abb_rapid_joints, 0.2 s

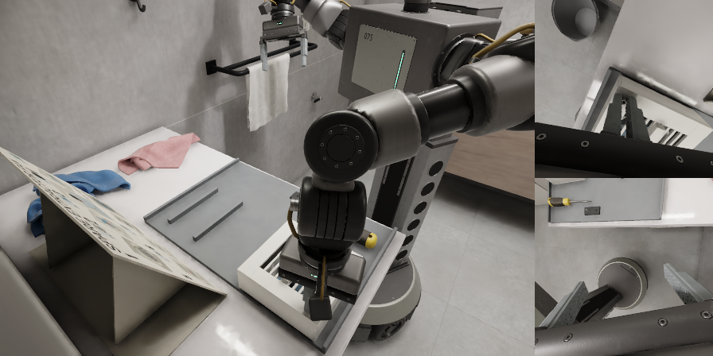R joints 130 46 -88 144 -60 26 -20, 353 -152 273, 14 41 -90, 71 -68 -20, 110. L joints 113 42 -132 76 -69 23 -15, 582 455 78, -1 0 -100, 68 -74 0, 8. Torso joints 702. Base. Camera 758 675 527, -32 -74 -59, -92 39 0
T_ROB_R: MoveAbsJ [129.6,46.2,-88.2,143.7,-59.7,25.6,-19.8], vmax, fine, tool0;
T_ROB_R: g_MoveTo 110.0;
T_ROB_L: MoveAbsJ [112.7,41.7,-131.6,75.7,-68.9,22.9,-15.4], vmax, fine, tool0;
T_ROB_L: g_MoveTo 7.8;
Set_torso [702.3];
Set_base [0.0,0.0,0.0];

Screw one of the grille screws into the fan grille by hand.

T_ROB_R: MoveAbsJ [129.6,46.1,-88.2,143.4,-59.8,25.6,-20.0], vmax, fine, tool0;
T_ROB_L: MoveAbsJ [113.0,41.0,-133.2,75.4,-67.7,23.6,-45.1], vmax, fine, tool0;
T_ROB_L: g_MoveTo 0.0;
